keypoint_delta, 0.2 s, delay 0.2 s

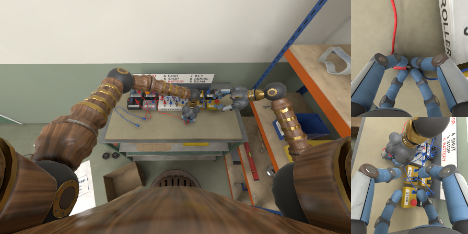R 269 634 475, -63 70 33, 47 0 88, 57, tips 0 -38 179, 39 0 179, 0 38 178, -39 0 179. L 109 883 494, 0 100 0, -43 0 90, 18, tips 0 19 177, 19 1 177, -1 -19 177, -17 0 176. Base. Head 0 60. Camera 920, 0 87 50, 100 0 0

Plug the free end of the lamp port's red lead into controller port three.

R500500500498500496502500504t500500500i500500500m500500500r499500500 L500500500509499483493499517t500492497i487499494m502512494r509500496 B500500500 E501500
